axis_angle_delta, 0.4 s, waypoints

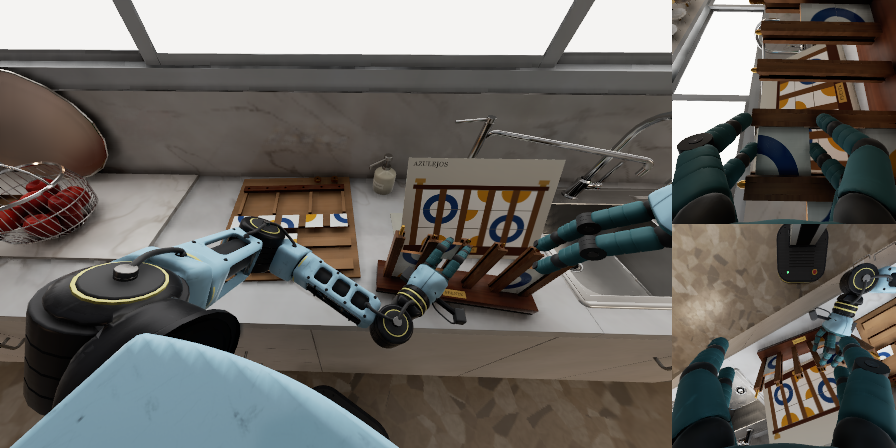R 380 -160 1306, 0 0 -100, 0 100 0, 112, tips 19 -66 131, 19 66 131, -19 66 131, -19 -66 131. L 499 -32 1094, 97 -26 1, 1 -1 -100, 66, tips 18 41 131, 19 -41 131, -19 -36 131, -19 35 131. Base. Head 32 49. Camera 120 40 1532, 56 35 -75, 52 -85 0

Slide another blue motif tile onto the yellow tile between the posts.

right position: 0.0 0.0 0.0; index: 0.0 0.0 0.0; middle: 0.0 0.0 0.0
left position: -0.2 -0.1 -3.2; rotation: 0.37 0.89 -0.26 0.2; gripper: 6.7; thumb: 0.0 0.0 0.0; index: 0.0 0.0 0.0; middle: 0.0 1.0 -0.1; ring: 0.0 -1.1 -0.2
base: 0.0 0.0 0.0
